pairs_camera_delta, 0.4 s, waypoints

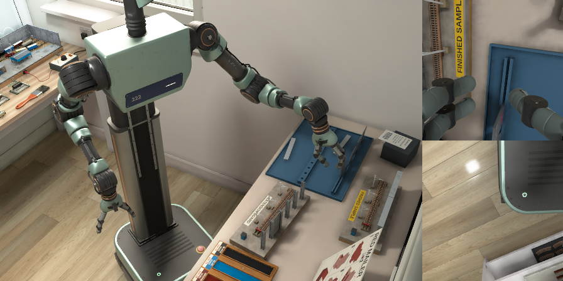R -387 329 1928, 3 77 64, 81 -40 43, 126, tips 0 -75 146, 12 74 147, -12 74 147. L 448 85 1761, 37 82 44, -79 3 61, 30, tips 0 24 146, 12 -23 147, -12 -23 147. Base. Camera 2139, -4 -77 -64

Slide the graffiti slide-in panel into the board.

R: position x=+0 y=-1 z=+0 | L: position x=+59 y=-33 z=+89 rotation rx=-2.0 ry=+3.1 rz=-1.8 grip=-1 thumb thumb_x=+0 thumb_y=+0 thumb_z=-1 index index_x=+0 index_y=+0 index_z=+0 middle middle_x=+0 middle_y=+0 middle_z=+0 | base forward=+0 left=+0 turn_left=+0.0
